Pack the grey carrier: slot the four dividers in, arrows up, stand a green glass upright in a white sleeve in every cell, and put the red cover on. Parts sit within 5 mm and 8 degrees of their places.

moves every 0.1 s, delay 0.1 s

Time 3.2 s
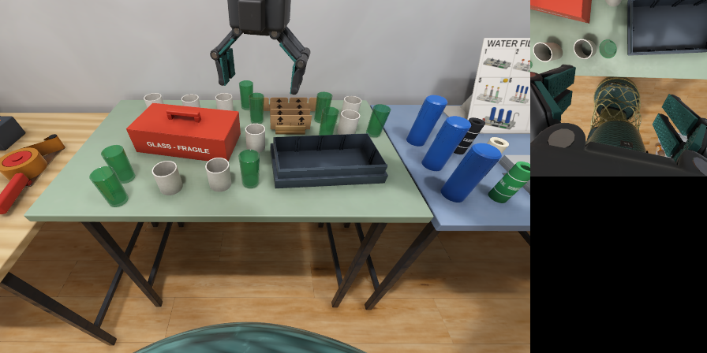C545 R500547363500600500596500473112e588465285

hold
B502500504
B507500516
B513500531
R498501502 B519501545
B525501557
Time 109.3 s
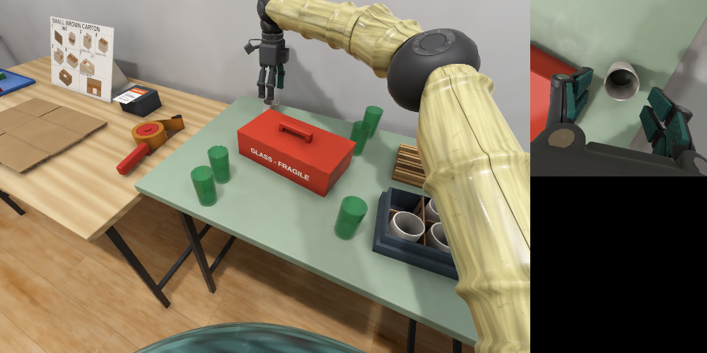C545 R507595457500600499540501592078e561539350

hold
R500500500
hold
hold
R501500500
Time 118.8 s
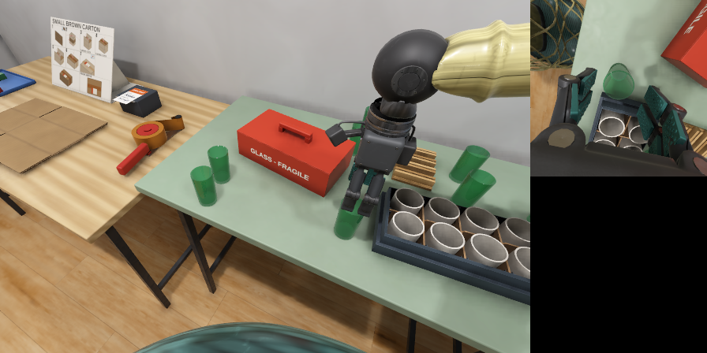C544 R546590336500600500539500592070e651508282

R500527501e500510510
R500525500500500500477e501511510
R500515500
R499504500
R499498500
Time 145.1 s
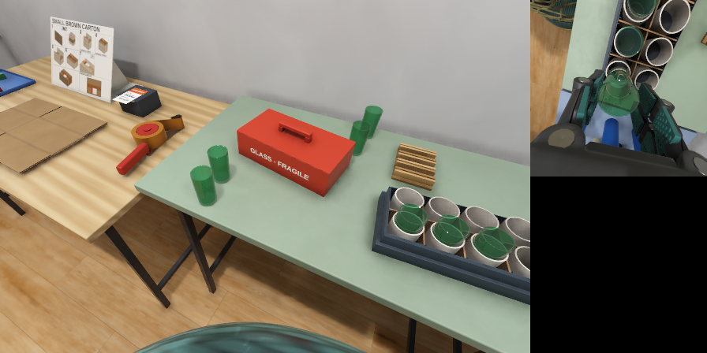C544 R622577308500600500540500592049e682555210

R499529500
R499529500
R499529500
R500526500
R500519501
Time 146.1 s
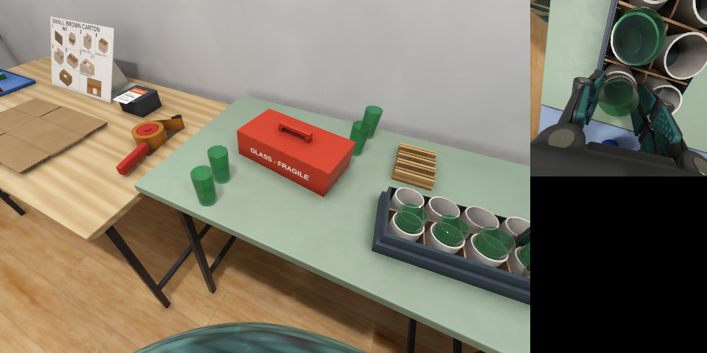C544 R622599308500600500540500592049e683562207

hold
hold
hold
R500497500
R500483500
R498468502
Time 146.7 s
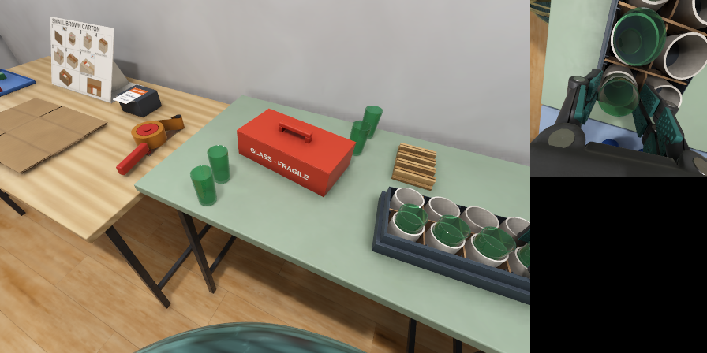C545 R622597308500600500540500592056e683561207

R494462509e499480517
R490465518
R484478530
R479490540
R475499546
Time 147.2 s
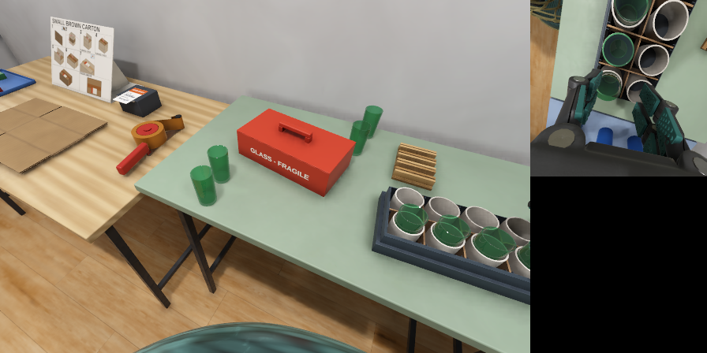C544 R616581318500600500540500592056e681545223

R474503548
R474504548
R475505548501500500504e485475551
R475505549e483480552
R474505549501500501505e481482550
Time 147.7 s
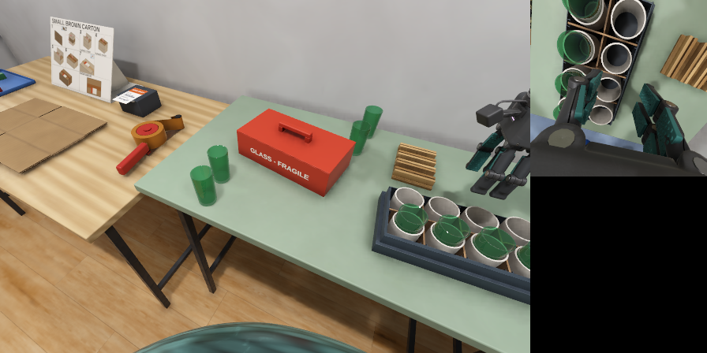C544 R603583344501600499540501592060e673528251

R474504548e478483549
R474504548501500500503e477486549
R474504549e476489548
R475505549501500500503e474491547
R475505549e473493546
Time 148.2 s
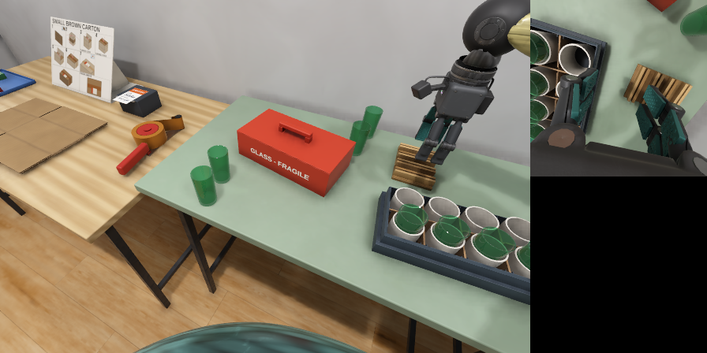C545 R589585371500600499540501592070e660520278

R474504549e472496545
R474505549e470498543
R475505548e469500542
R478504544e471501537
R480504538e474502532
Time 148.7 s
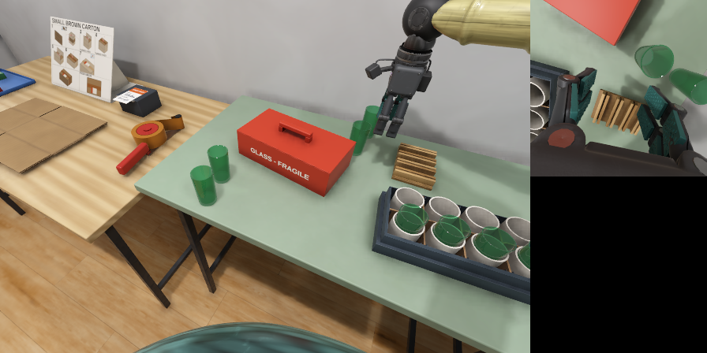C545 R576587397500600499540501592070e644519301

R485503528e480503523
R491502519
R496501509
R499500503
hold
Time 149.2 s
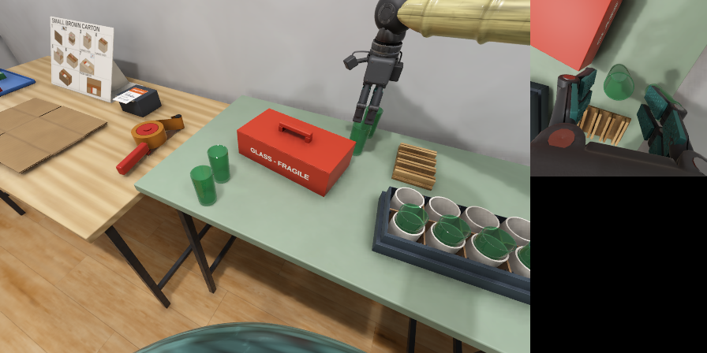C545 R570588408500600500540500592070e637520309

hold
hold
R501512499
R502523499
R502529500e505513504
R500526500500500500476e504513504
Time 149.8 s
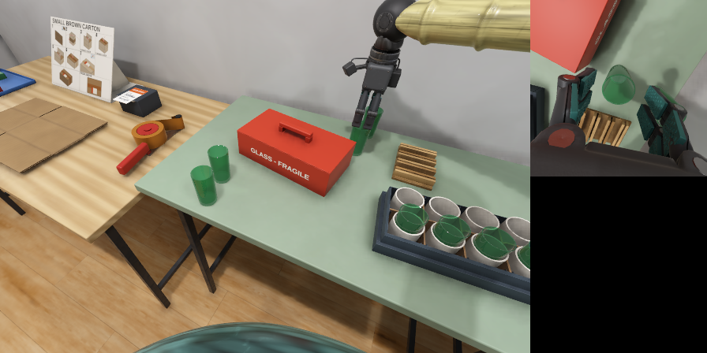C545 R571594408500600500540500592070e638523310

R499515499
hold
R500497500
hold
R500498500
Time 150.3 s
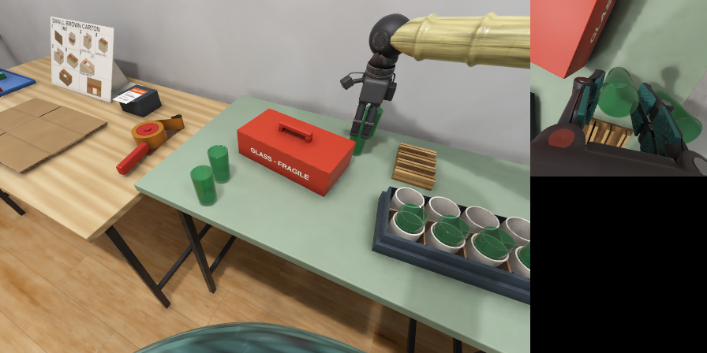C545 R571599408500600500540500592048e639525310

hold
hold
hold
R501486497
R505472492
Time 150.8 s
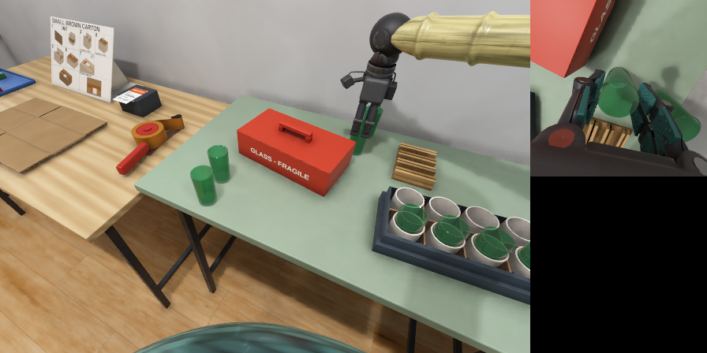C545 R571599408500600500540500592048e639523309

R512469482e513489480
R519477472e522494473
R526485465e528496465
R529490460e530498460
R529491457e530500458
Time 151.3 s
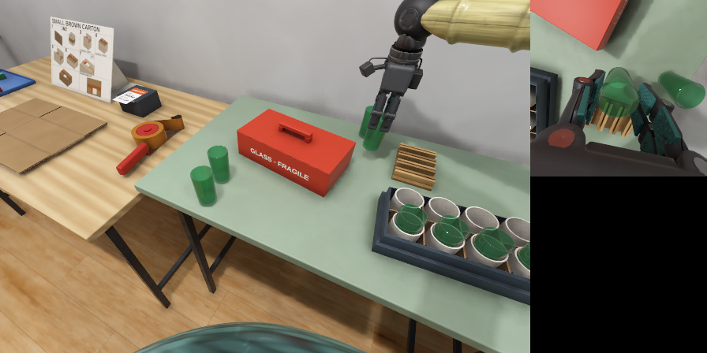C545 R580587394500600501540499592048e650520293

R530492457e529503457
R530492458e528505456
R530492458e526507456
R529491458e525508455
R529492457e523510454
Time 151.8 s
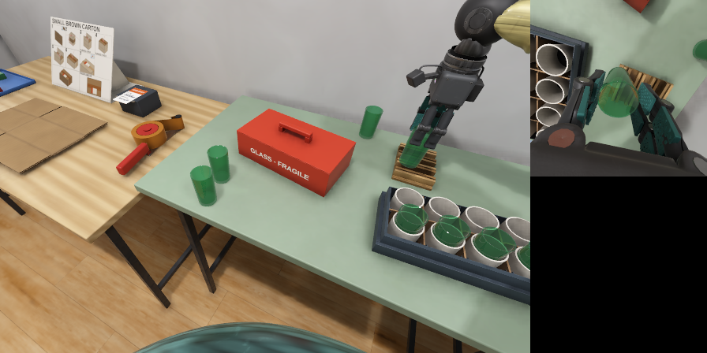C545 R595583373500600501540499592048e663522274

R530492457e522514454
R530492458
R530492458
R529492458
R529491457
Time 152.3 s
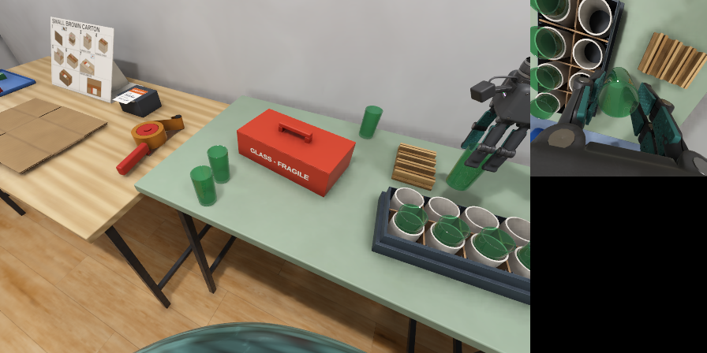C545 R613578348500600501540499592048e676531243

R529492458
R527493462
R523494468e508525468
R516495476
R511497485
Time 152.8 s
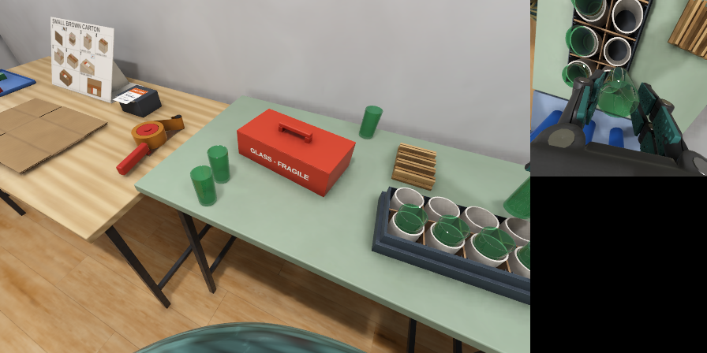C544 R626574328500600501540500592048e681544222

R505498493
R501499498
hold
hold
R499512500
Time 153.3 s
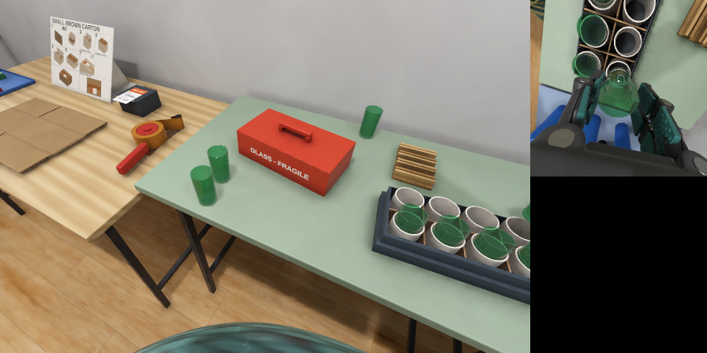C545 R629574325500600500540500592048e681545221

R499524499
R499529499
R499529500
R499530500
R499530500
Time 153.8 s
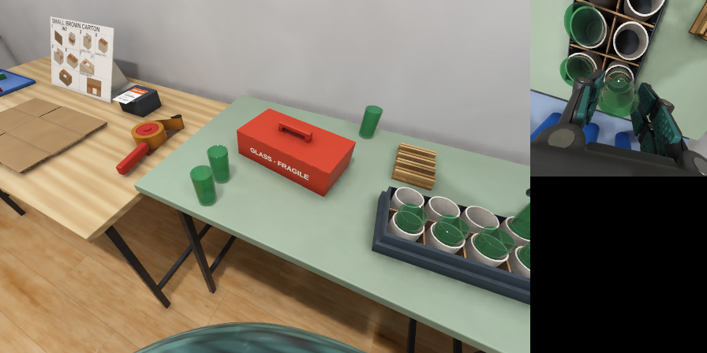C545 R629589325500600500540500592048e682550219

R500525499
R499519499
R498512500
R499505501
R500501500
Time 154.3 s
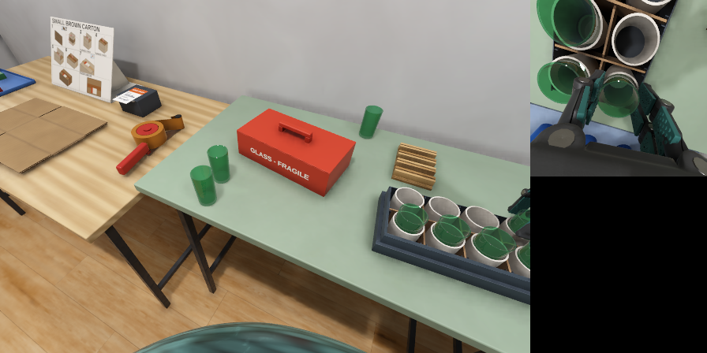C545 R628599325500600500540500592048e683553218

hold
hold
hold
R499500500500500500507
hold
hold
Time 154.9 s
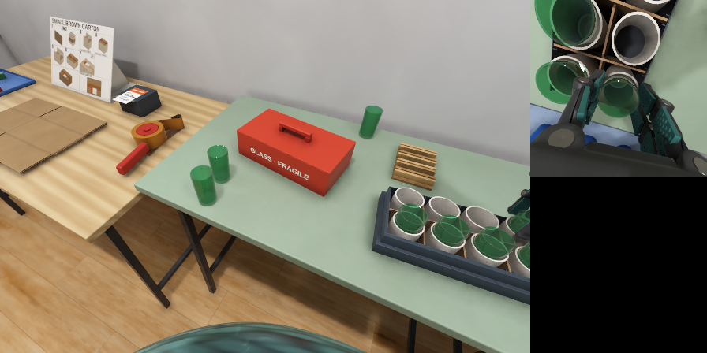C544 R629599324500600500540500592056e683554218

hold
R500490500
R500474500
R497463505e498487509
R493461514
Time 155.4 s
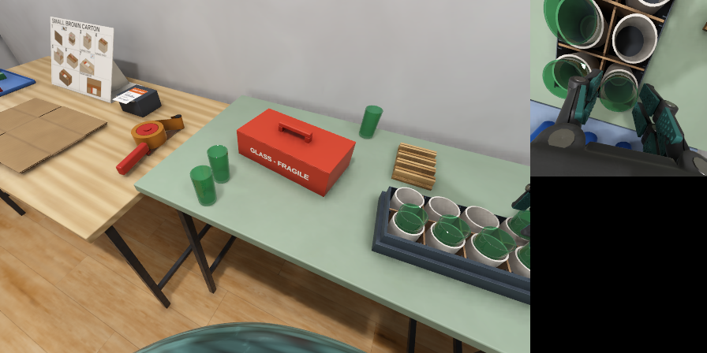C544 R629592325500600500540500592056e682550219

R489471526
R484484537
R480495545
R479501549
R479503550e485477550
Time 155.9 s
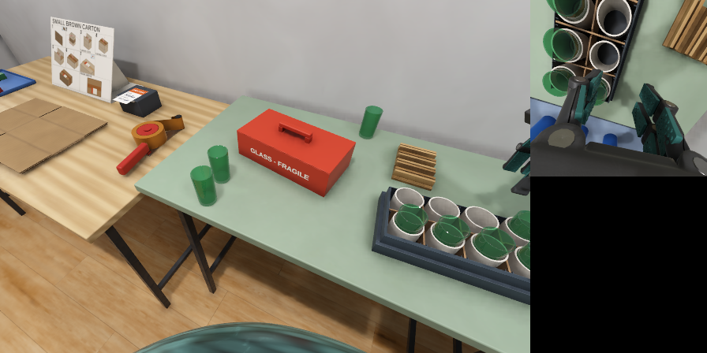C545 R621581343500600499540501592056e677534240

R479504551e484482550
R478505551501500500505e482484550
R478505551e480486549
R479504551501500500508e478488548
R479504551e477491547
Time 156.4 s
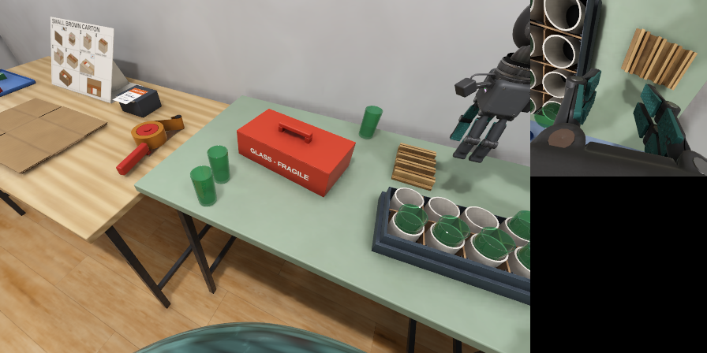C545 R610584371500600499540501592063e667525268

R479504551501500500504e475493547
R479504551e474495545
R478504551e472497545
R479504551e470500545
R479504551e469502543
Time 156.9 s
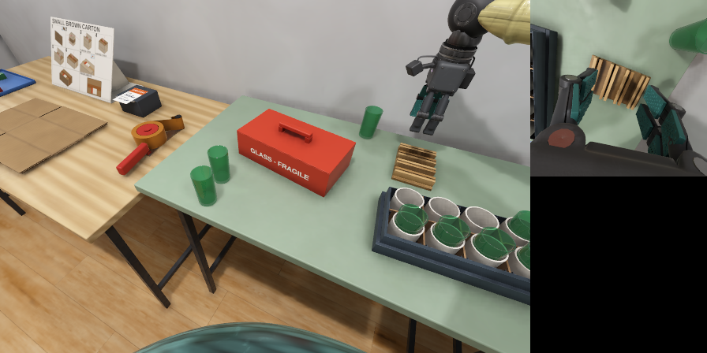C545 R599585398500600499540501592068e651523294

R479504551e467504542
R480504549501500500503e467505540
R482504545e469506535
R486503536e474506528
R491503525
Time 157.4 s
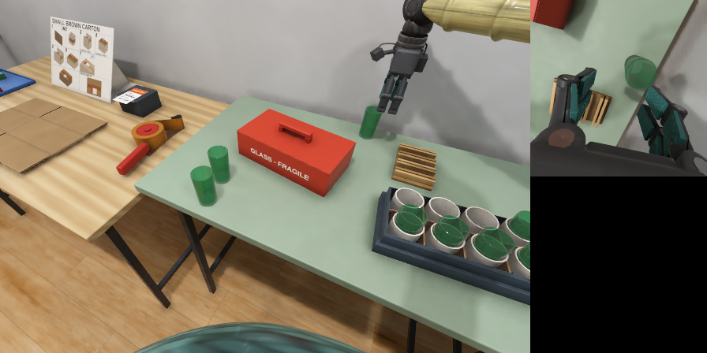C545 R588588424500600499540501592071e634526315

R495501514
hold
R500500501
hold
hold
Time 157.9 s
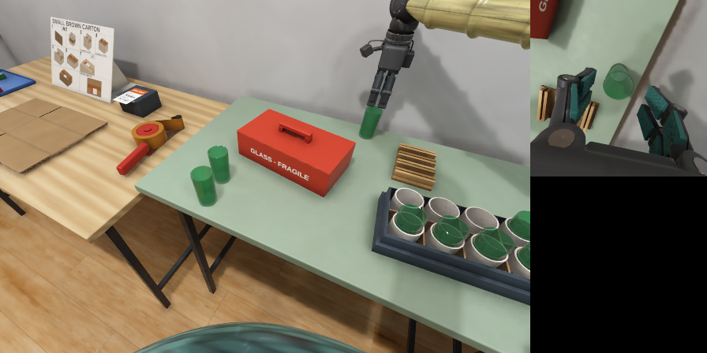C544 R586588430500600499540500592071e631526318

hold
R500511499
R500523499
R500529500e505514502
R500525500500500500476
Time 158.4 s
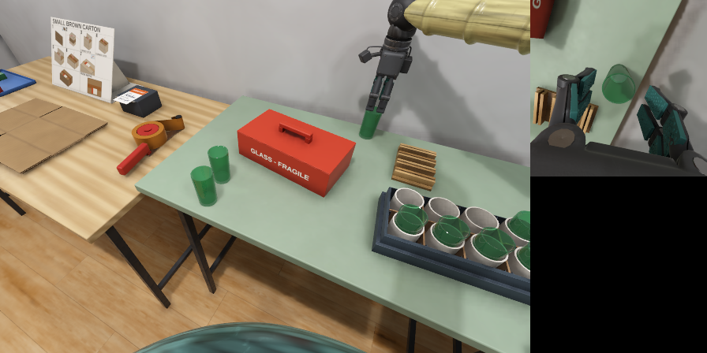C545 R587595430500600500540500592071e632530319

R499514499
hold
R500498500
hold
R500498500
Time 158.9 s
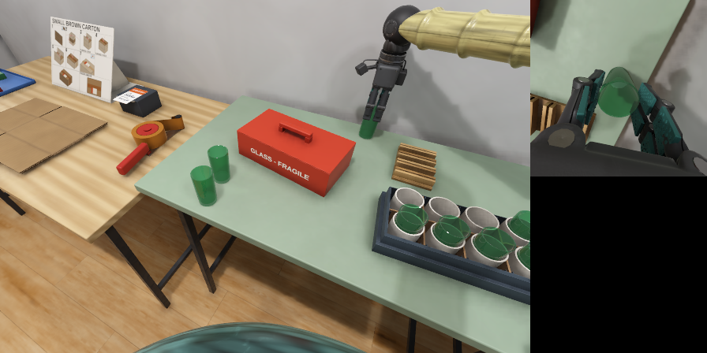C545 R587600429500600499540500592049e633531319

hold
hold
hold
R501485496
R502472491
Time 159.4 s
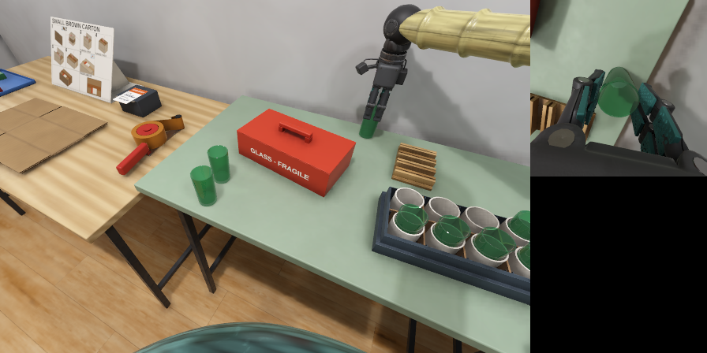C545 R587598429500600499540501592049e633529318

R505469479e513485481
R508476467e523488472
R512484458e529489465
R513489452e531491461
R513491450500500500500e531493459
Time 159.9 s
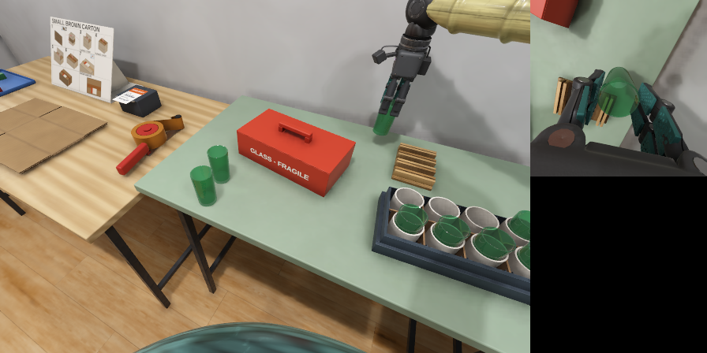C545 R592586411500600500540500592049e645522303

R513492449e530495458
R514492449e528497459
R514491450e527499458
R514491450e525501458
R513492450e524503457
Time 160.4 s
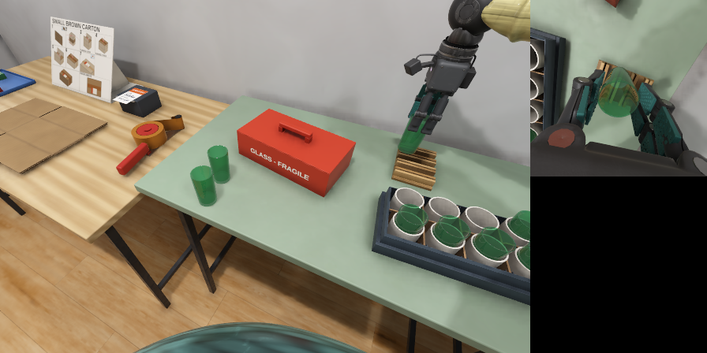C545 R599582383500600501540499592049e660521279

R513492450e522505457
R513492450e521507456
R514492449e520509456
R514491449e519511455
R514492450e517513455
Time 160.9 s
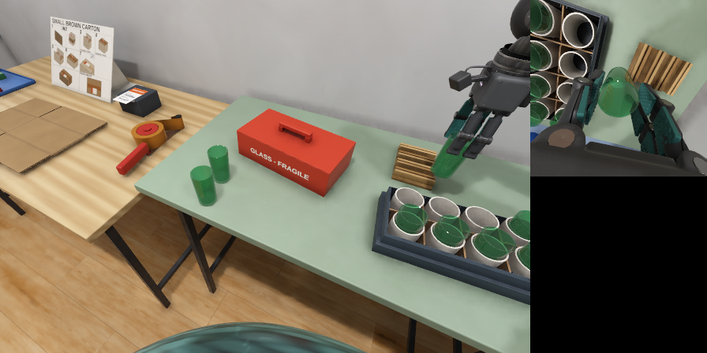C545 R606577356500600501540499592049e671526255

R513493451e515516457
R512493455
R510493461
R507495472
R504497482
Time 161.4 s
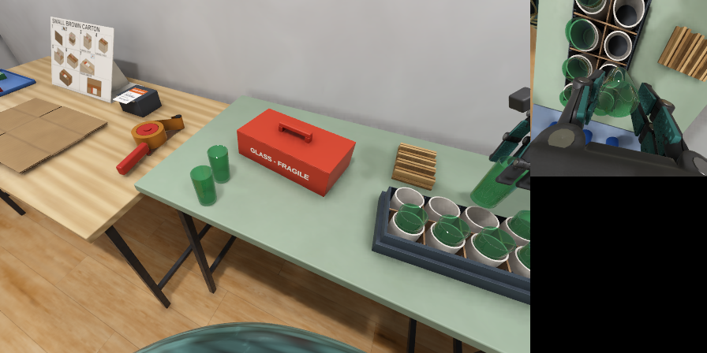C544 R612574334500600501540499592049e678533234

R502498491
hold
hold
hold
R499512500
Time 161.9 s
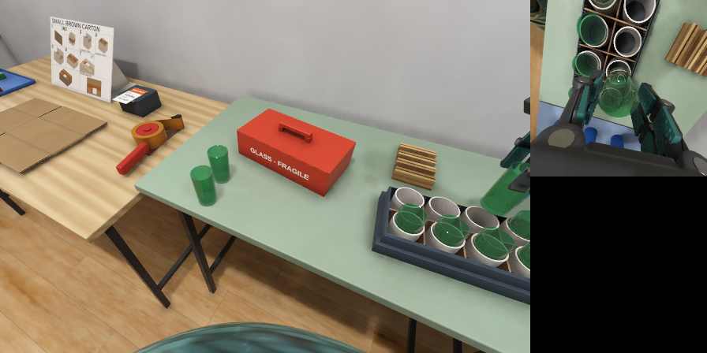C545 R613573332500600500540500592049e678534232

R499524500500500499500
R500529500
R499529500e505514500
R499529499e504514501
R499529499
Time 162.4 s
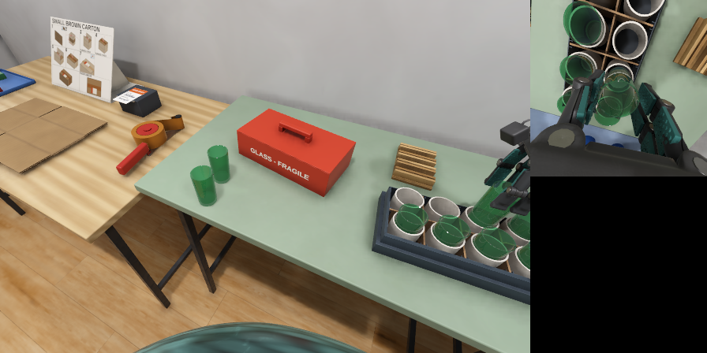C545 R613589332501600500540500592049e680540233

R499525500
R499519500501500500500
R500513500
R500506500
R499501500
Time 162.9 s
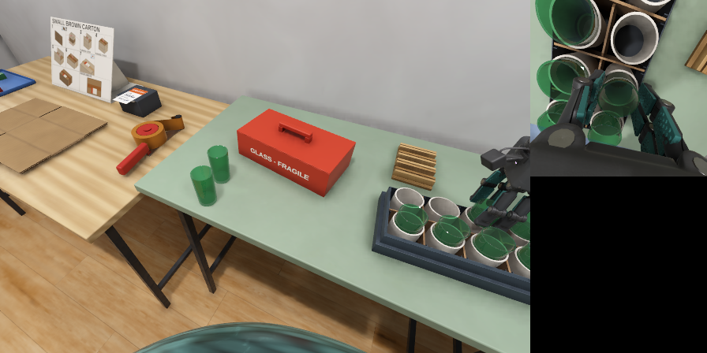C544 R613599332501600501540499592049e680543232

hold
hold
hold
R500500500500500500506
hold
hold
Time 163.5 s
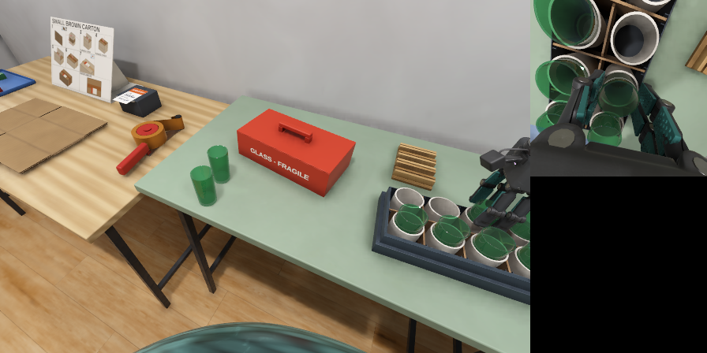C545 R613599332501600501540499592056e681543232

R499499500
R499497500
R499483500
R498468501
R489462503500502500500
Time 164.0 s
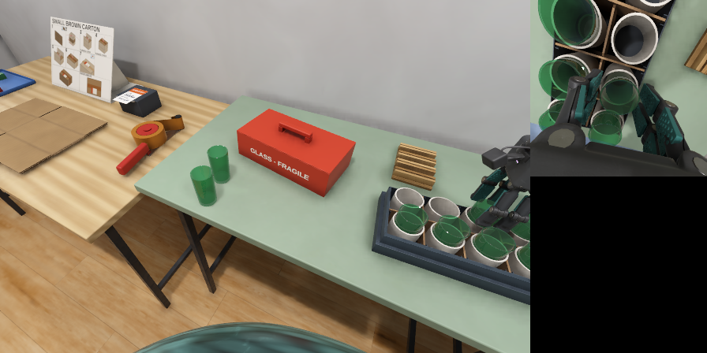C545 R613594332501600501540499592056e680540232

R479465507500505500500e492477516
R466477512500506500500e489474527
R457491514499507500500e485471536
R451499516499508500500e481470541
R448502517500508500500e478471544
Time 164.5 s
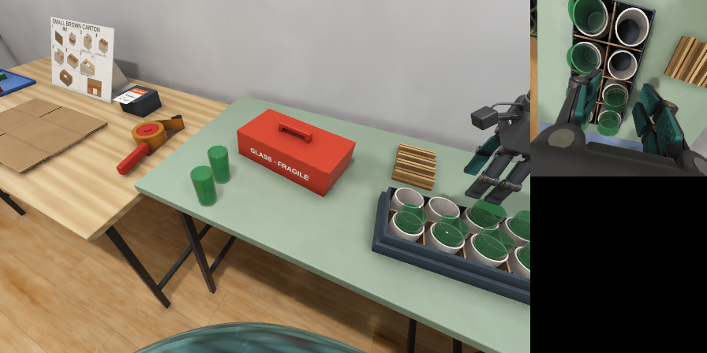C545 R597581337501600500549499587056e673526248

R447503517500508501500e476472544
R447503517500508501500e474474544
R447504517500508501500e471476544
R447504518501508501504e468477543
R448503518501508501500e466478542
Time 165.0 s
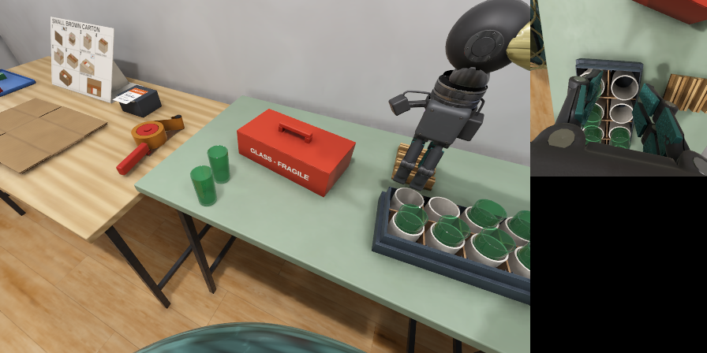C545 R568583347501600500562499579056e657511272

R448503517500508501504e464480541
R447503517500508501500e462482540
R447503518501508501503e460484539
R448503517501508501500e458486537
R448503517500508500503e457488535
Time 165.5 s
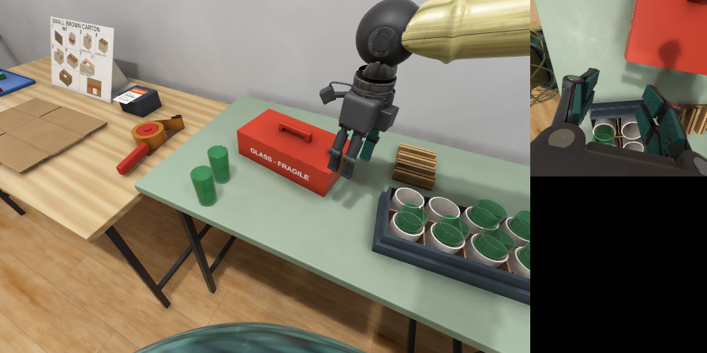C545 R540584357501600500573499568065e636501294

R448504518500509501500e455490534
R447504518500509501500e454491532
R448503518501508501500e454492530
R448503517501508501500e453494528
R448503517501508501500e452496526
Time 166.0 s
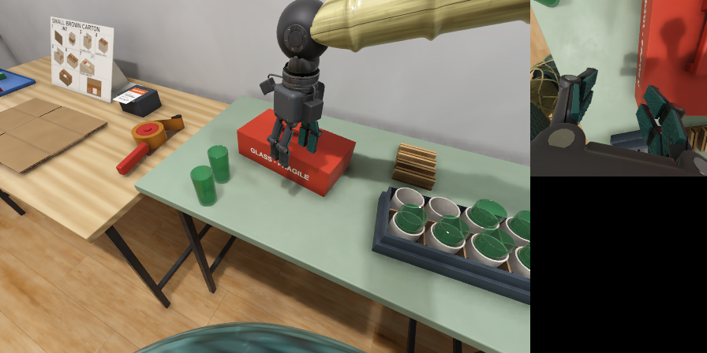C545 R512586366501600500583500556068e610496312

R448503518500508500503e451498524
R448503518500508500500e450500522
R448503517501508501500e452501520
R453503516501507501500e456502517
R459503514501506501500e461503514
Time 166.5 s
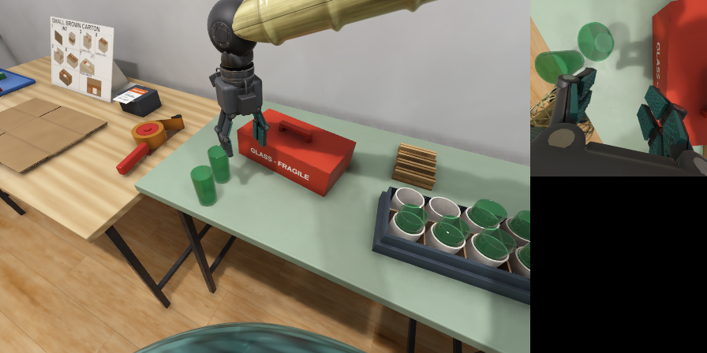C545 R483587376501600500590500543071e583496324

R469502511501505501500e471504509
R481501507500503501500
R492500503
R498500502501501500500
hold
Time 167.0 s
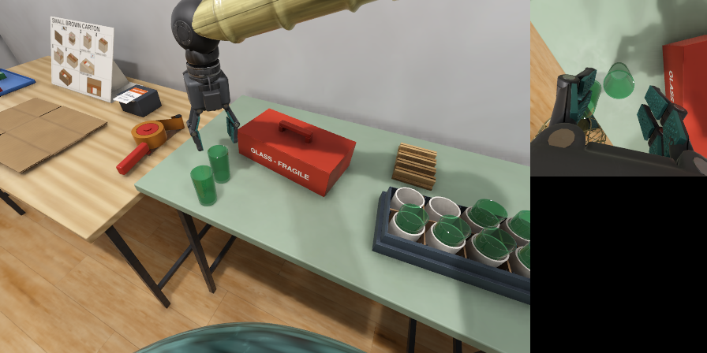C545 R471588380500600499593500537071e574496327

R500500499500500500500
R500502500
R500511500
R500522500
R500528500e499510508
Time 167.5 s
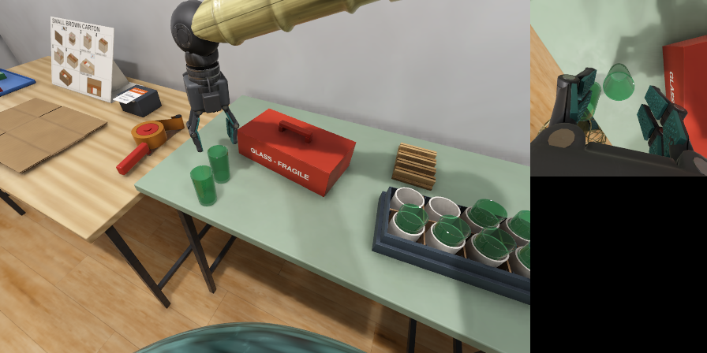C544 R471591380500600500593500537071e573498328

R500526500500500500476e499511509
R500515500
hold
R500498499
R500498500
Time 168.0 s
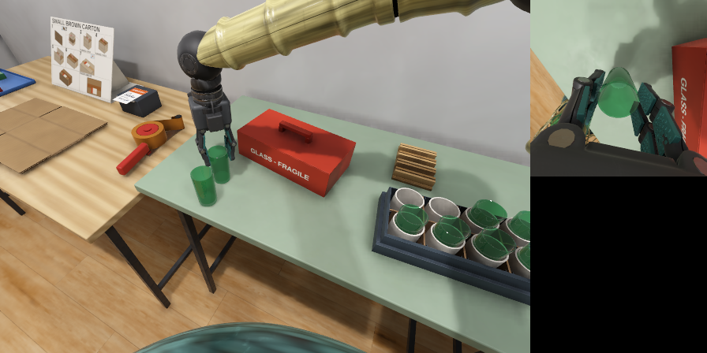C544 R471600380500600500593500537049e573501330

hold
hold
hold
R500483500
R502467499e506488490
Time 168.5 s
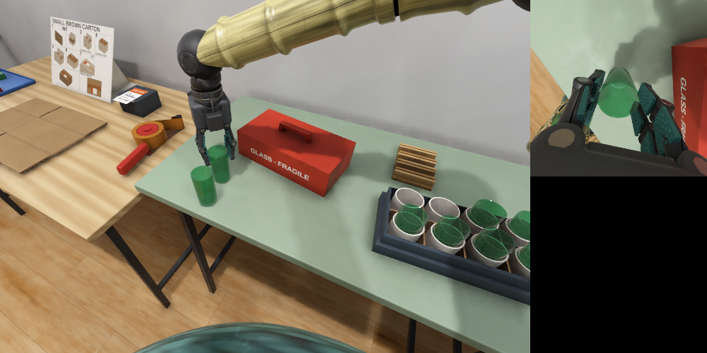C545 R471597380500600500593500537049e573500329

R509460496500497500500e515487487
R519465494500495500500e523489486
R532475491500494500500e534491484
R542484486500492500500e543494483
R547489484500491500500e548497481
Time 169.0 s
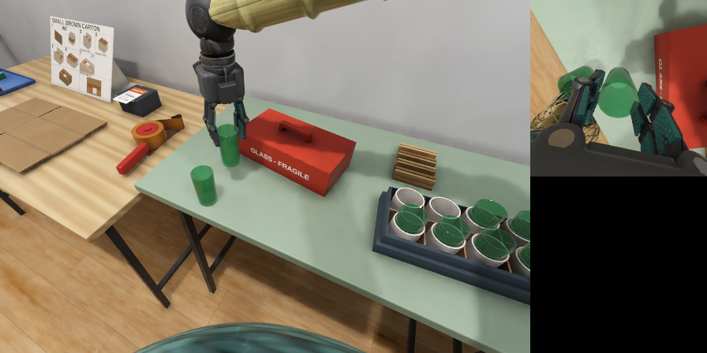C545 R485581376500600500589500545049e588494321

R549491484500491500500e548499480
R550492484499491500500e548501478
R550492484499491499500e547503477
R550491484500491499500e546505475
R549491484500492500500e546506473
